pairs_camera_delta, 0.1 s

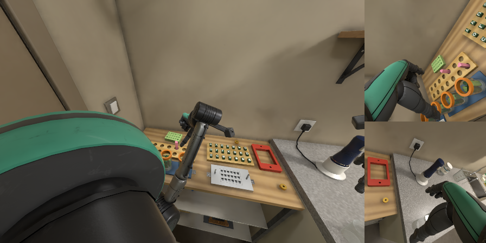R 493 146 334, 1 82 57, 78 -36 52, 96, tips 15 -12 123, 21 106 124, 4 106 125, -13 107 122, -28 104 102. L 12 60 533, -46 68 58, -19 56 -81, 64, tips 15 8 124, 15 -99 126, 6 -43 74, -10 -40 66, -22 -39 59. Base. Head 51 34. Camera 612, -1 -82 -57

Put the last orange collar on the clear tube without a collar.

R: position x=+0 y=+0 z=+0 | L: position x=+0 y=-28 z=-20 rotation rx=+0.2 ry=-0.5 rz=+0.4 grip=-1 thumb thumb_x=+0 thumb_y=+0 thumb_z=+0 index index_x=+0 index_y=-2 index_z=+0 middle middle_x=+0 middle_y=+0 middle_z=+0 ring ring_x=+0 ring_y=+0 ring_z=+0 little little_x=+0 little_y=+0 little_z=+1 | base forward=+0 left=+0 turn_left=+0.0 | head pan=-0.1 tilt=+0.0
